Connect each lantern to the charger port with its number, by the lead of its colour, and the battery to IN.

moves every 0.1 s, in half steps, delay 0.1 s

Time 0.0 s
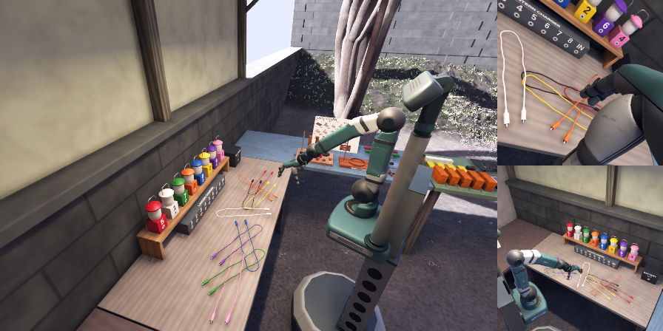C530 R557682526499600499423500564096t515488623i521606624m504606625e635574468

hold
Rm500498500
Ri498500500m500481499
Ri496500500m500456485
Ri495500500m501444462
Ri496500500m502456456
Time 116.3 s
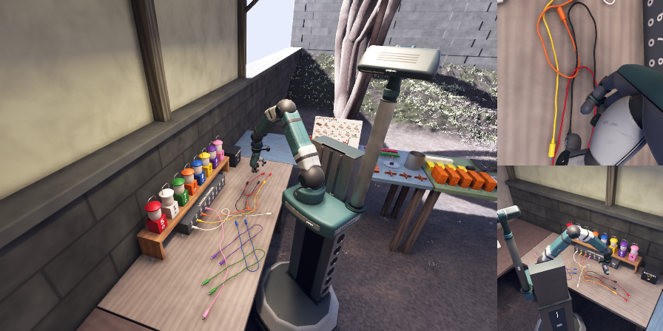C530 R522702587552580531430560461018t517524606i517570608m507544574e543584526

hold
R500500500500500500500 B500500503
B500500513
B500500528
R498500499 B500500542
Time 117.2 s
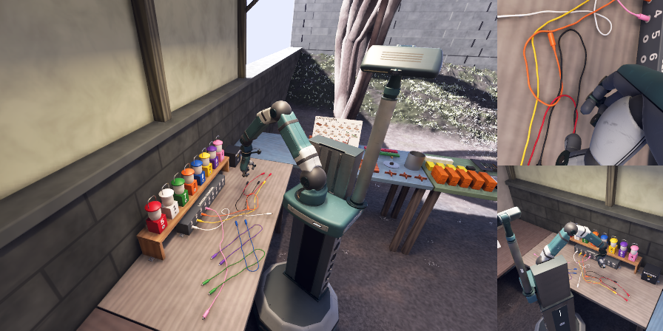C530 R501702571544580541440560447018t517524606i517570608m507544574e534584517

B500500575
B500500574
B500500568
B500500561
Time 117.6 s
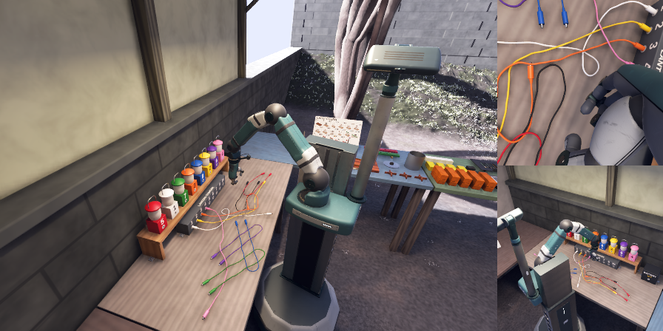C530 R483702551534580550453560435018t517524606i517570608m507544574e528584505

B500500550
B500500538
R500500503 B500500524
hold
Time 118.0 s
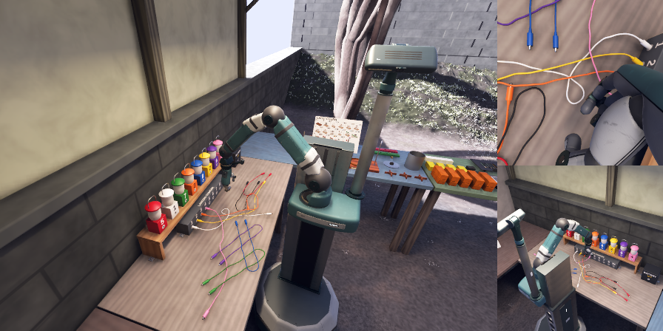C530 R476702538527580554461560430018t517524606i517570608m507544574e526584499

R500500503 B495500501
B486500499
B475500500
B466500500
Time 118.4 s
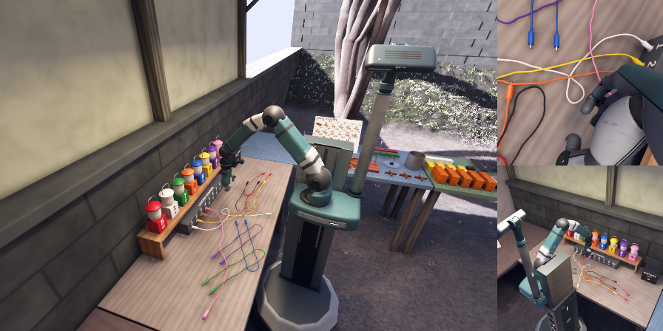C530 R477702543527580554461560430018t517524606i517570608m507544574e528584504

B457500500
B449500499
B442500500
B437500500
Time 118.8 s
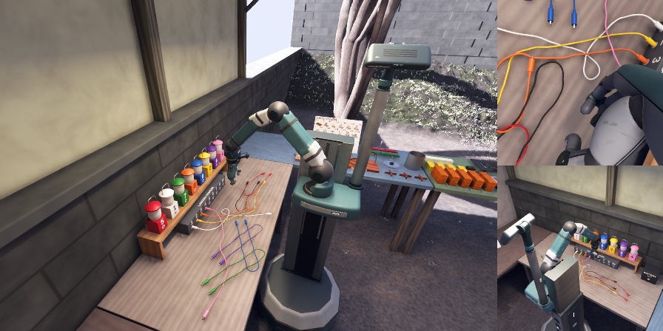C530 R486702563527580554461560430018t517524606i517570608m507544574e536584523

B434500500
B432500500
B431500500
B431500500
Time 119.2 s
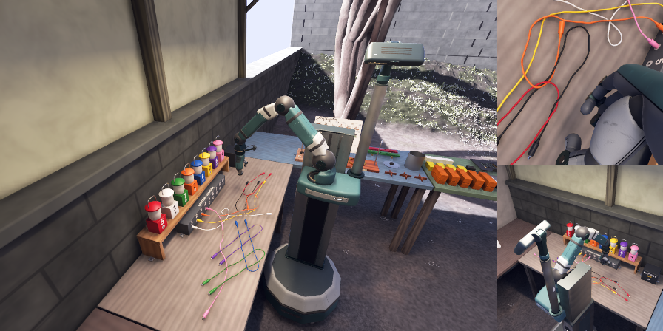C530 R497702590527580554461560430018t517524606i517570608m507544574e547584550

B434500500
B438500500
B444500500
B450500500
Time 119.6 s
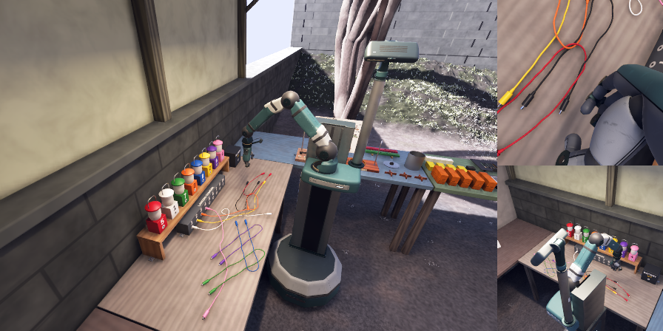C530 R507702615527580554461560430018t517524606i517570608m507544574e557584575

B458500500
B467500500
B478500500
B488500500
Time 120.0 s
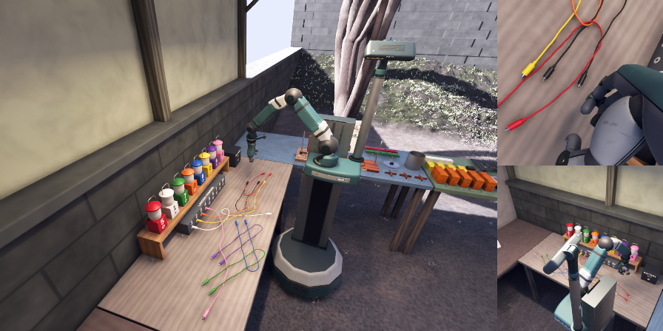C530 R513702628527580554461560430018t517524606i517570608m507544574e563584588

hold
hold
hold
hold
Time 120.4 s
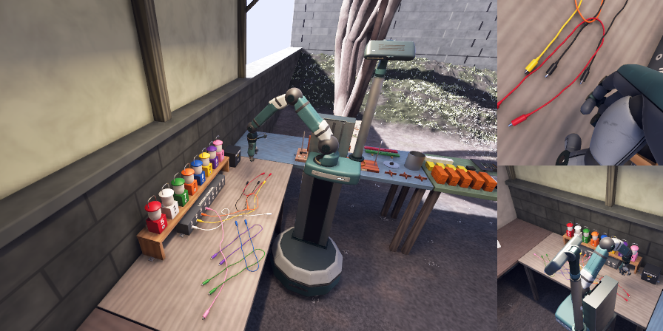C530 R513702629527580554461560430018t517524606i517570608m507544574e563584589

hold
R502506501498494496500
R502516504493486490500
R506532509487474481500
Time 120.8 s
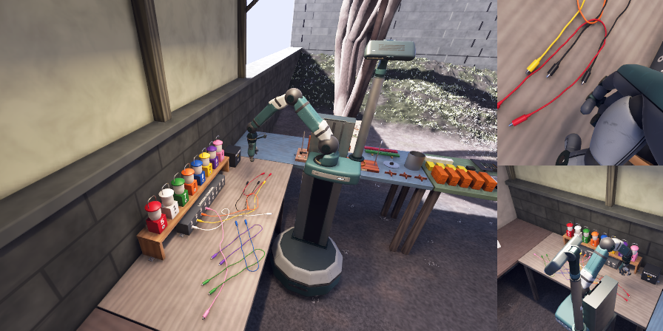C530 R514704629528580553467560427018t517524606i517570608m507544574e562586590

R508544513480464473500
R508554516471456469500
R510562517465452467500
R510564517460452471500
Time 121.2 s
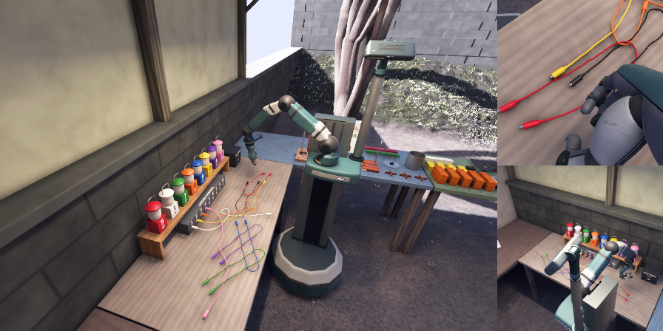C530 R516715632530584546504547412018t517524606i517570608m507544574e553602598

R508562516457456474500
R508558513458462477500
R507554510460468481500
R506550509465474487500
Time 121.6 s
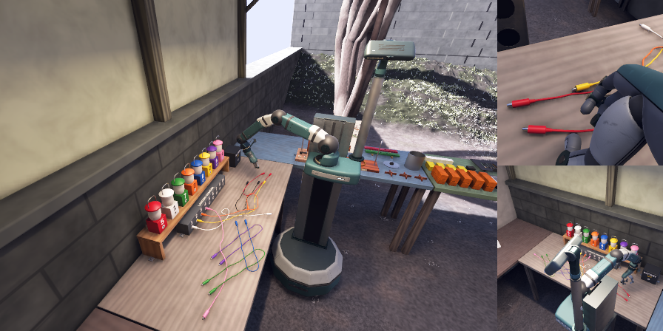C530 R518728635534590527536514408018t517524606i517570608m507544574e546626605

R505546506473482490500
R503540502485490494500
R500532500
R498518499
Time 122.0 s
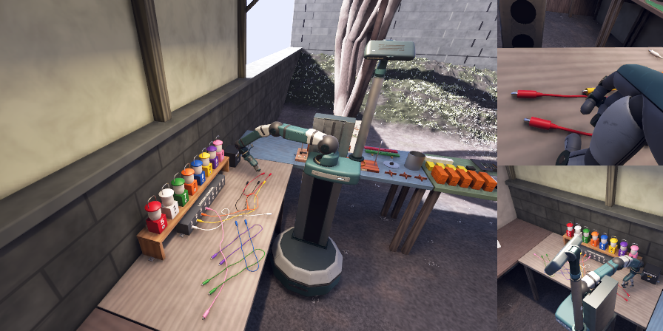C530 R519736636537591518545499411018t517524606i517570608m507544574e545642607

hold
hold
hold
R510504503500502500500t500505500i500495500
R521512505
